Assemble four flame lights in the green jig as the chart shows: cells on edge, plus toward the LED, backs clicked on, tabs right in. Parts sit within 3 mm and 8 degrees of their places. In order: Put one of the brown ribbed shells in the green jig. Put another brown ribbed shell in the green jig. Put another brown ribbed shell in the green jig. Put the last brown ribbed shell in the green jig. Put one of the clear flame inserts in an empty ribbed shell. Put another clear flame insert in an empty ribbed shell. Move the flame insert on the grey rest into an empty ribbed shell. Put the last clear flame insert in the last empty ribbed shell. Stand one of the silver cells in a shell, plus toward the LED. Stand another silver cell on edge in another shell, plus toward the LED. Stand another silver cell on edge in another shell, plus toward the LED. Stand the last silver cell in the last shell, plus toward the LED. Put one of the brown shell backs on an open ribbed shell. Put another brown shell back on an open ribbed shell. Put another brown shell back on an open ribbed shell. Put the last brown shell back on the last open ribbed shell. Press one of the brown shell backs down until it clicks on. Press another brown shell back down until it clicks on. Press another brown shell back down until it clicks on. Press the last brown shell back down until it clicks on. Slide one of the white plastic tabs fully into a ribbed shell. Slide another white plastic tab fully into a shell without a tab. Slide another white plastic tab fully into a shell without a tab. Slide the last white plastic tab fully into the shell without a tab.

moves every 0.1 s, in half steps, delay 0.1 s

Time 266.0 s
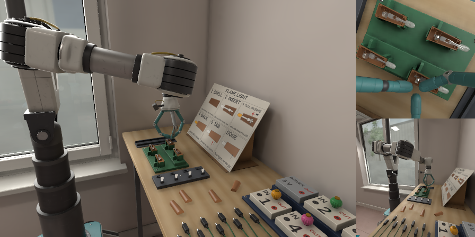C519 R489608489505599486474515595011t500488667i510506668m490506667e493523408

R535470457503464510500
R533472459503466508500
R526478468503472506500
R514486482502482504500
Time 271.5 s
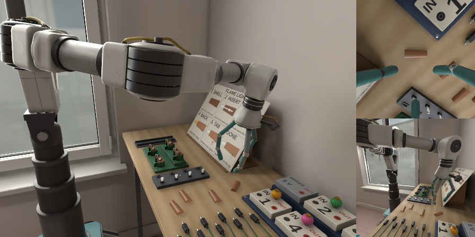C519 R541599428482598509416490446069t500459700i535520700m464520700e483512364

R496570502
R496548502
hold
hold
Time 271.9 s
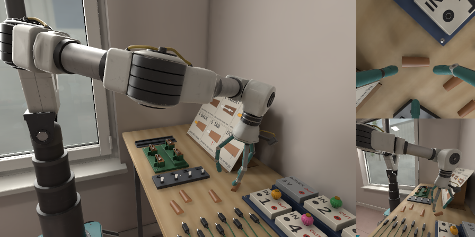C519 R541610428482598509416489446069t500459700i535520700m464520700e483517366

hold
R498512500
R498526500
R498534500
R496532501
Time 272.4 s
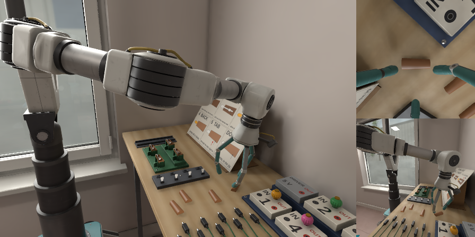C519 R541613428482598510416490446069t500459700i535520700m464520700e483518366

R496520501
hold
R498500502
hold
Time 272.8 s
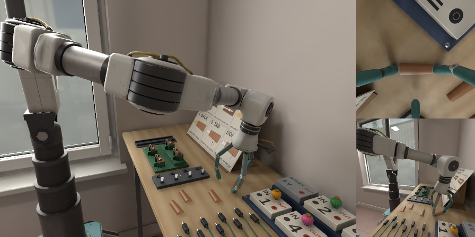C519 R541617428482598510416490446069t500459700i535520700m464520700e483520367

Ri501500500
Rt500503500i498498500m503499500
Rt500506500i496497500m505497500
hold
Rt500505500i495497500m505497500
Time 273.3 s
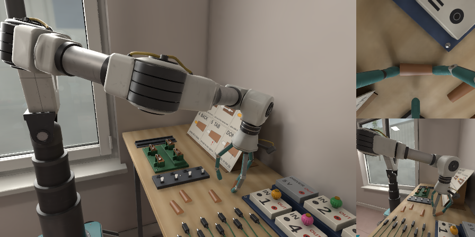C519 R541617428482598510416490446061t500464700i533519700m468518700e484520367

Rt500504499i495497499m504498499
Rt500504499i494496499m504498499
R496494501t500506499i493494499m504498499
R494474503500504500500i494494499
